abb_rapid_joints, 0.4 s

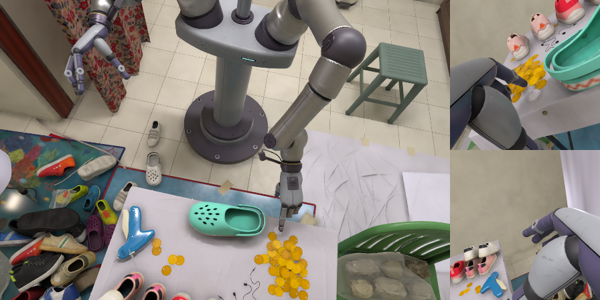R joints 5 19 141 -9 -51 38, 531 -246 955, 57 60 -56, 81 -54 24, 106, tips 16 -12 136, 28 115 137, 5 116 138, -18 116 134. L joints 9 59 99 30 -44 -33, 628 346 673, 28 11 -95, -89 -33 -31, 71, tips 17 12 136, 28 -114 137, 6 -36 99, -11 -31 88. Camera 904 178 1571, -42 -8 -90, -31 95 7
T_ROB_R: MoveAbsJ [4.7,19.3,141.2,-9.0,-51.0,38.3], vmax, fine, tool0;
T_ROB_R: g_MoveTo 105.6;
T_ROB_R: Set_thumb [16.4,-12.1,135.7];
T_ROB_R: Set_index [28.4,114.7,137.3];
T_ROB_R: Set_middle [5.5,115.7,137.9];
T_ROB_R: Set_ring [-17.6,115.8,133.9];
T_ROB_L: MoveAbsJ [9.3,59.2,98.6,29.8,-43.8,-33.5], vmax, fine, tool0;
T_ROB_L: g_MoveTo 71.1;
T_ROB_L: Set_thumb [16.6,12.4,135.7];
T_ROB_L: Set_index [28.3,-114.3,137.5];
T_ROB_L: Set_middle [5.5,-36.2,98.7];
T_ROB_L: Set_ring [-10.9,-30.6,88.2];

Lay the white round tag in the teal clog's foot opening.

T_ROB_L: MoveAbsJ [9.0,58.3,92.3,41.3,-36.9,-41.8], vmax, fine, tool0;
T_ROB_L: g_MoveTo 58.6;
T_ROB_L: Set_thumb [16.6,2.7,136.7];
T_ROB_L: Set_index [27.3,-104.5,138.1];
T_ROB_L: Set_middle [5.5,-36.4,98.7];
T_ROB_L: Set_ring [-11.0,-31.0,87.8];
